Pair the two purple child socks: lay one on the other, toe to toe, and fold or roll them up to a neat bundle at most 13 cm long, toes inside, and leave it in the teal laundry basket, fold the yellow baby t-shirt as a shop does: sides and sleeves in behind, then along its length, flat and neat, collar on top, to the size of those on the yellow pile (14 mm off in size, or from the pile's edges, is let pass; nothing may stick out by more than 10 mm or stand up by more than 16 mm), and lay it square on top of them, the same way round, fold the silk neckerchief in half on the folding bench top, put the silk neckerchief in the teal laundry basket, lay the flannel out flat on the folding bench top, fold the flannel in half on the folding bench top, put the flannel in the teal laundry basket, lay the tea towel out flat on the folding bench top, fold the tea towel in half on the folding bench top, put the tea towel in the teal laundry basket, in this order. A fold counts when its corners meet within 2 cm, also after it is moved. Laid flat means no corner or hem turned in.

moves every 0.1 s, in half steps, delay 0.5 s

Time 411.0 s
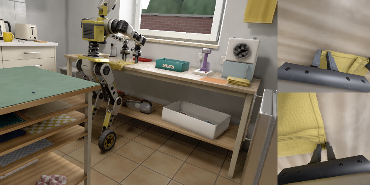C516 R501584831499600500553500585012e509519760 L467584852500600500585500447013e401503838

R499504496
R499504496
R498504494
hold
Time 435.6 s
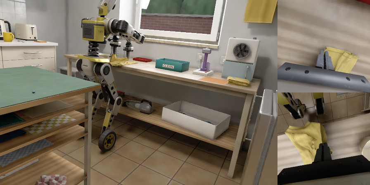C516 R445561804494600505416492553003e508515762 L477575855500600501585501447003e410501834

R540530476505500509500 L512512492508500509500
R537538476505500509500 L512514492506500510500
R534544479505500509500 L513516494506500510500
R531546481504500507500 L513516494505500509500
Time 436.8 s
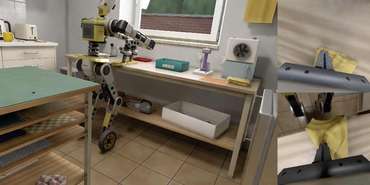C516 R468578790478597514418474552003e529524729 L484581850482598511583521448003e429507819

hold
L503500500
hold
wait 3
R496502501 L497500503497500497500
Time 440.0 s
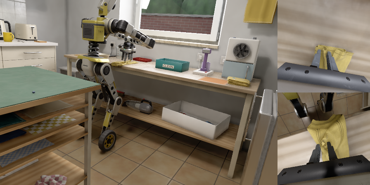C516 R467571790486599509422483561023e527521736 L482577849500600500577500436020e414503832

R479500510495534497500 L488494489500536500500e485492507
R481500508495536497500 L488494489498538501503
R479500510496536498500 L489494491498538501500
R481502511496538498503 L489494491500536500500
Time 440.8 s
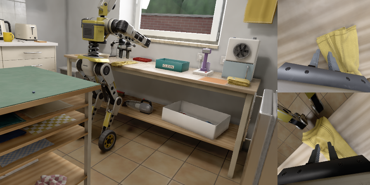C516 R458568794495600503460495591026e518523749 L474574844500600500530500405026e406499837

R482500510497534497500e483492520 L492496494500532500500
R485500510497532497500e490480522 L493496495500528500500
R490500506499524498500e493484514 L496498495500522500500e498492504
R493500504500514500500 L497500497500514500500
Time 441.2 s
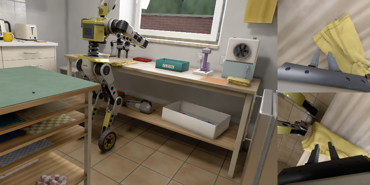C516 R454568796498600501487498599029e513525753 L472573843500600500503500400026e403498838

R496500501500506500500 L499500498500506500500
R497500500500502500500
R500500500
hold
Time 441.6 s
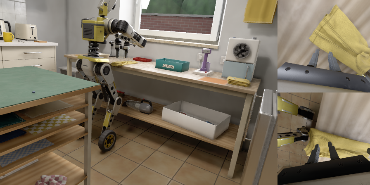C516 R450568798500600500511500599029e510522757 L471572841500600500480500402030e402497838

R500502500500502500500 L500500500500502500500
R496504501500514500500 L500502500500512500500
R490510501500528500500 L500504500500522500500
R486514502500534500500 L500508500500528500500
R487516503500536500500 L502510499500528500497
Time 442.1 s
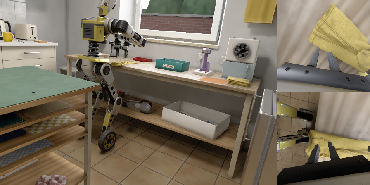C516 R450568798500600500512500599029e509522758 L471572841500600500479500402030e402497839

R487520503500536500500 L502512499500528500500
R488524502500534500500 L500514500500528500500
R491528502500526500500 L500518500500520500500
R494532500500514500500 L502522499500510500500
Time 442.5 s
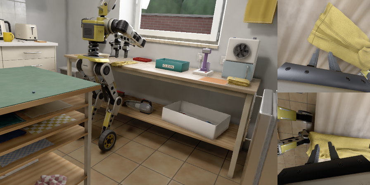C516 R449569798500600500526500597029e507525758 L471573841500600500468500405030e402498838

R497538500 L502530499500504500500
R500542500 L500532500
R500534500 L500526500
R500518500500500500497 L500516500
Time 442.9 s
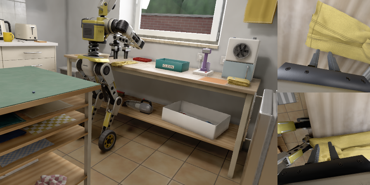C516 R446574799500600500550500587029e504529757 L471576841500600500449500414027e402500838

hold
R500498500 L500496500
R500482500 L500484500e500484503
R502466499 L500474500
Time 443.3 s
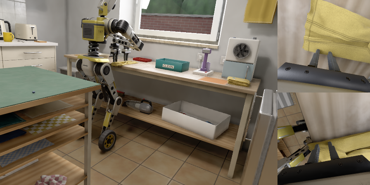C516 R445582799500600500553500585029e503532756 L471582841500600500447500415027e403503837

R509462498 L496472495
R522470492500500500503 L491478487
R550480484 L484486475
R567492480 L477496464
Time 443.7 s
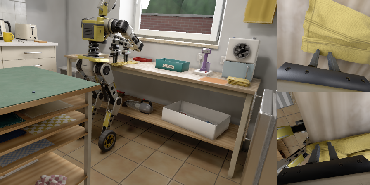C516 R446582799500600500553500585026e503532756 L471582841500600500447500415027e403502837

R548512485 L484512475
R516530494 L494524490
R502538499 L499530498
R500534500 L500528500
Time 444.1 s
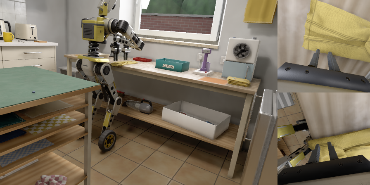C516 R451575797500600500553500585029e508529754 L469577838500600500447500415027e401499839

R500520500500500500497 L500518500
R500506500 L500506500
R500490500 L500492500
R500476500500500500509 L500482500
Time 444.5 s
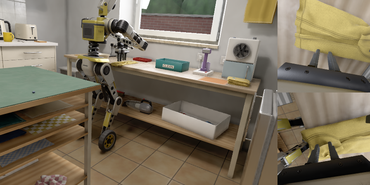C516 R457579795500600500553500585029e512530749 L467580835500600500447500415027e399501839

R500468500 L500474500
R504466502 L500472500e500480503
R535476510 L501476502e497480503
R561488516 L501484502
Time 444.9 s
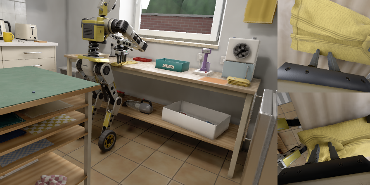C516 R457582795500600500553500585029e512531749 L467583835500600500447500415027e400502839

R554504514 L501490502
R529516509 L501488504
R511532504 L501488507
R504540502 L502490509
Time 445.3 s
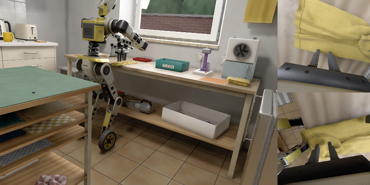C516 R458576795500600500553500585028e514528749 L467578835500600500447500415027e399499839

R500530500 L505490509
L503490510
R500498500 L503492510
R500488500 L505492512499500498500
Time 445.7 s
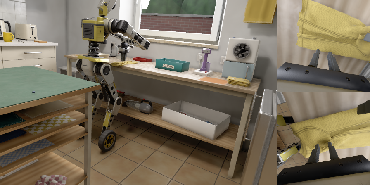C516 R467577798500600500553500585028e517528746 L467575835500600500447500415027e399497839

R500474500 L505492512
R500464497 L504492515
R499470477 L504494515
R499482456 L505494512
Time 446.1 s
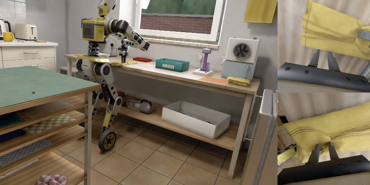C516 R468582798500600500553500585028e517529745 L468573837500600500447500415027e399497839

R499492443 L505494512
R497502444e521502469 L505494512499500498500
R499522464 L505494512
R500538487 L503494513
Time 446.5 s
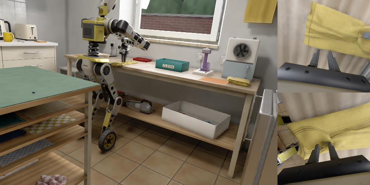C516 R468576797500600500553500585028e518527745 L469571840501600499447500415027e399497839

R500538500500500500500 L505494512
R500528500 L505494512500500497500
L505496512
R500500500 L505496512
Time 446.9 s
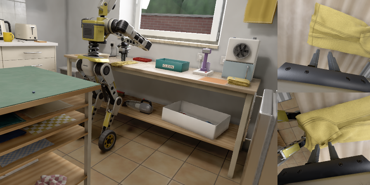C516 R467576786500600500553500585028e522528739 L470570843501600499447500415027e400496839

R500486500 L505496509
R500472500 L504494507
R500464500 L502494506
R503464503 L502494506
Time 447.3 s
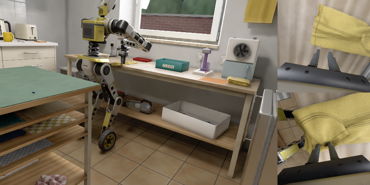C516 R467583786500600500553500585028e521530738 L471568845503600499447500415027e400496839

R512466511 L504494505499500498500
R522468523501500502500 L503494503
R535472536501500504500 L503496503502500499500
R543474542 L504494502503500497500
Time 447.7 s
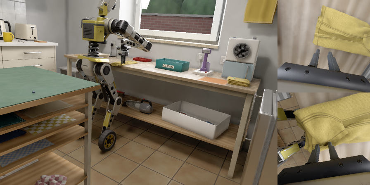C516 R467578786500600500553500585028e522529739 L472567847503600499447500415027e401496839

R529484528503500503500 L504496502
R511494509
R501500502
hold
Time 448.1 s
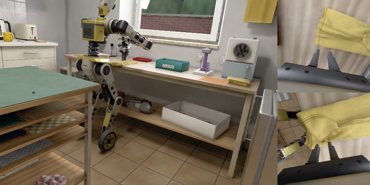C516 R472571790499600501553500585028e524525740 L472566848503600499447501415027e401496839

hold
hold
R522492526 L500498500
R546482551501500502500 L503496500502500499500
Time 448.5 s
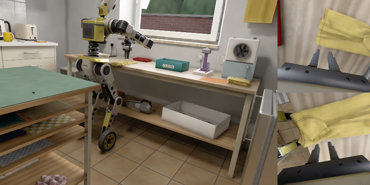C516 R476568794497600502553500585028e525523739 L473566849504600499447502415027e401495839

R552482561503500503500 L504494502503500497500
R546488561 L504494502505500496500
R543492563 L504494502
R543494569504500499500 L504496502503500497500
R545496572506502498500 L506496500503500497500
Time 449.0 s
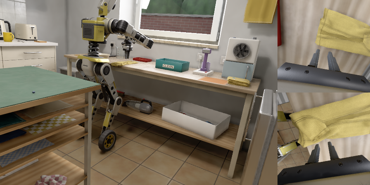C516 R479567798497600502553500585028e525521741 L473565848504600499447502415027e401495839

R546496573506502495500 L503496500503500497500
R543496569508500494500 L503498500e497488500
R539496561509500495500 L501498502502500499500e500490500
R529498546507500496500e485484523 L503498500502500499500
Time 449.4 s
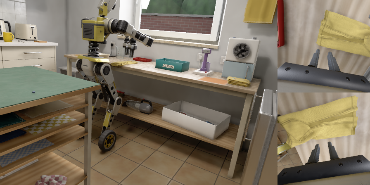C516 R489565811496600503553500585028e523518746 L474564849507600502447505415027e400495839

R519498531
R509498516
R503502503502500499500
L500500500
